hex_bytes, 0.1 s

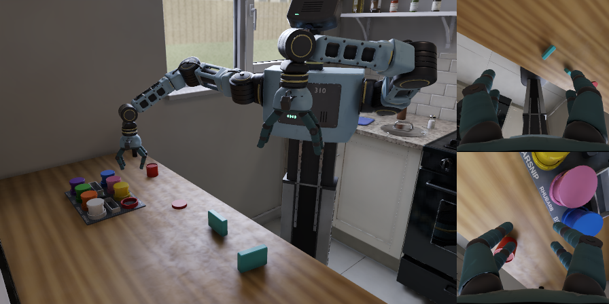R -401 562 1345, -2 100 0, -99 -2 -13, 60, tips 19 -38 131, 19 38 131, -19 39 131, -19 -38 130. L 144 270 771, 0 100 0, -93 0 36, 112, tips 19 66 131, 19 -66 131, -19 -66 131, -19 66 131. Base. Camera 648, 0 35 94, 100 0 0

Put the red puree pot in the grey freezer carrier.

74974B80080080080076A800800800800800800800800800800800800800800800800800800000800800800800800800800800800800800800800800800
